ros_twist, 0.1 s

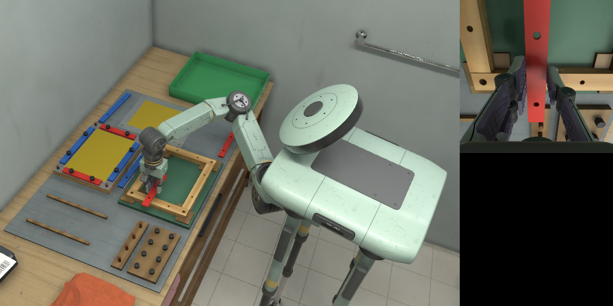R 622 136 93, 0 0 -100, -98 -19 0, 23. Base. Camera -70 1006 1457, 29 -63 -72, -85 -51 10

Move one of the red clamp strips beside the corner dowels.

twist: {linear: {x: 0.006, y: 0.268, z: 0.001}, angular: {x: 0.00, y: 0.00, z: 0.00}}
gripper: {position: 0.012}
cmd_vel: {linear: {x: 0.000, y: 0.000}, angular: {z: 0.00}}
